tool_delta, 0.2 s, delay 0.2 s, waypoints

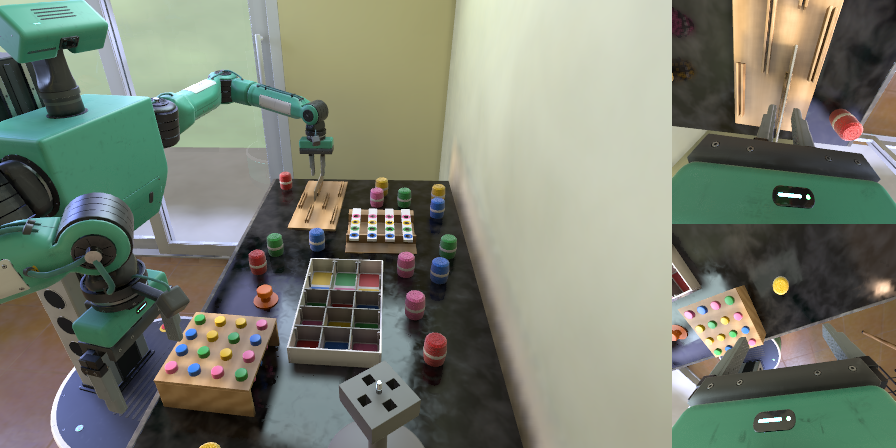R -267 443 390, 0 100 0, -28 0 -96, 110. L -84 603 1370, -1 100 -2, -99 0 13, 23. Base. Camera 684, -2 51 86, 100 4 0

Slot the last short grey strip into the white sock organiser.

R500500500500500500500 L498500513500500500500 B500500500
